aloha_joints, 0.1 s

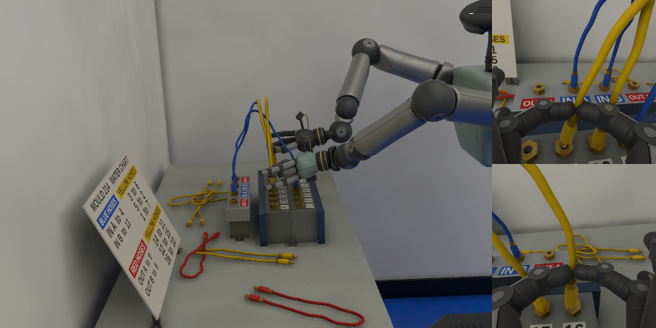R joints 115 18 -130 104 -42 -62 -103, 741 -92 188, 98 -2 -20, -2 -100 1, 0, tips 0 -11 129, 23 78 145, 0 7 133, -23 78 145. L joints 113 34 -136 107 4 -52 -148, 753 126 178, 96 -17 -21, -17 -99 0, 0, tips 0 11 130, 23 -77 145, 0 -6 130, -23 -77 145. Torso joints 621. Base. Camera 772 1802 726, 3 -95 -30, -100 -1 -5
[1.965, 0.589, -2.378, 1.862, 0.064, -0.912, -2.579, 0.00, 0.000, 0.011, 0.130, 0.023, -0.077, 0.145, 0.000, -0.006, 0.130, -0.023, -0.077, 0.145, 2.007, 0.312, -2.266, 1.823, -0.725, -1.090, -1.789, 0.00, 0.000, -0.011, 0.129, 0.023, 0.078, 0.145, 0.000, 0.007, 0.133, -0.023, 0.078, 0.145, 0.621, 0.000, 0.000, 0.000]

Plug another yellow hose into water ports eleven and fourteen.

[1.952, 0.577, -2.388, 1.846, 0.088, -0.912, -2.587, 0.00, 0.000, -0.001, 0.122, 0.023, -0.076, 0.146, 0.000, 0.011, 0.119, -0.023, -0.076, 0.146, 2.007, 0.312, -2.267, 1.822, -0.723, -1.089, -1.789, 0.00, 0.000, -0.001, 0.123, 0.023, 0.077, 0.145, 0.000, -0.011, 0.120, -0.023, 0.077, 0.146, 0.621, 0.000, 0.000, 0.000]
